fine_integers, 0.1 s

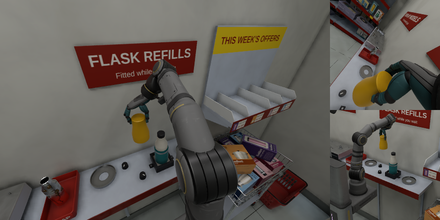R 432 38 341, 1 0 -100, 37 93 0, 48, tips 12 5 104, 17 66 105, 3 66 105. Base. Camera 19 120 653, 75 -37 -54, -44 -90 0
43172,3751,34061,5956,30797,38,4845,1227,503,10442,1745,6603,10529,300,6613,10491,0,0,0

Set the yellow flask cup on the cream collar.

43540,-235,34777,3637,31160,39,3401,1381,3599,9875,1692,4605,10091,356,5481,10196,-5,5,0
